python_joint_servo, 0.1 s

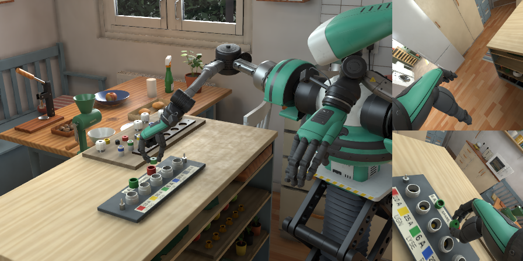R joints 47 102 -49 125 -124 70 -100, 414 -463 90, -1 0 -100, 71 -70 -1, 17, tips 15 29 124, 24 61 125, 6 61 125, -10 43 56, -22 41 51. L joints 107 58 -67 122 79 -98 60, 443 171 298, 0 0 -100, -100 0 0, 96, tips 15 12 123, 21 -106 124, 4 -106 125, -13 -107 122, -28 -104 102. Torso joints 264. Base. Camera 1179 696 747, -59 -72 -38, -77 64 -2
right.servo_j([0.829, 1.785, -0.863, 2.176, -2.156, 1.219, -1.738])
right.gripper.move(0.017)
right.move_thumb(0.015, 0.029, 0.124)
right.move_index(0.024, 0.061, 0.125)
right.move_middle(0.006, 0.061, 0.125)
right.move_ring(-0.010, 0.043, 0.056)
right.move_little(-0.022, 0.041, 0.051)
left.servo_j([1.873, 1.011, -1.171, 2.123, 1.380, -1.704, 1.052])
left.gripper.move(0.096)
left.move_thumb(0.015, 0.012, 0.123)
left.move_index(0.021, -0.106, 0.124)
left.move_middle(0.004, -0.106, 0.125)
left.move_ring(-0.013, -0.107, 0.122)
left.move_little(-0.028, -0.104, 0.102)
torso.move(0.264)
base.move(0.000, 0.000, 0.000)

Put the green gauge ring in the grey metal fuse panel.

right.servo_j([0.812, 1.720, -0.845, 2.210, -2.205, 1.245, -1.731])
right.gripper.move(0.003)
right.move_thumb(0.016, 0.039, 0.122)
right.move_index(0.023, 0.056, 0.123)
right.move_middle(0.006, 0.056, 0.123)
right.move_little(-0.021, 0.041, 0.051)
left.servo_j([1.873, 1.011, -1.171, 2.124, 1.381, -1.704, 1.053])
